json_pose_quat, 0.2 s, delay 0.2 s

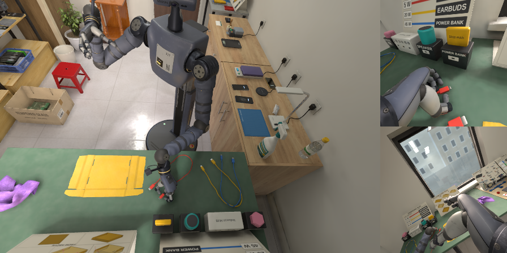R 377 -107 484, -4 93 -35, 99 10 14, 96, tips 15 -12 123, 21 106 124, 4 106 125, -13 107 122, -28 104 102. L 548 419 -5, 46 0 -89, 0 -100 0, 14, tips 19 -26 106, 18 -68 107, 6 -43 74, -10 -40 66, -22 -39 60. Base. Camera 690 571 917, -51 -29 -81, -64 76 13
{"right": {"position": [0.377, -0.107, 0.484], "rotation": [0.381, -0.523, -0.635, -0.422], "gripper": 0.096, "thumb": [0.015, -0.012, 0.123], "index": [0.021, 0.106, 0.124], "middle": [0.004, 0.106, 0.125], "ring": [-0.013, 0.107, 0.122], "little": [-0.028, 0.104, 0.102]}, "left": {"position": [0.548, 0.419, -0.005], "rotation": [0.003, -0.971, 0.000, -0.239], "gripper": 0.014, "thumb": [0.019, -0.026, 0.106], "index": [0.018, -0.068, 0.107], "middle": [0.006, -0.043, 0.074], "ring": [-0.010, -0.040, 0.066], "little": [-0.022, -0.039, 0.060]}, "base": [0.000, 0.000, 0.000]}

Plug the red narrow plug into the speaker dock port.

{"right": {"position": [0.378, -0.105, 0.484], "rotation": [0.381, -0.524, -0.635, -0.421]}, "left": {"position": [0.545, 0.418, -0.008], "rotation": [0.001, -0.972, 0.000, -0.234], "gripper": 0.007, "thumb": [0.017, -0.031, 0.106], "index": [0.018, -0.061, 0.107], "ring": [-0.009, -0.040, 0.066], "little": [-0.021, -0.039, 0.060]}, "base": [0.000, 0.000, 0.001]}
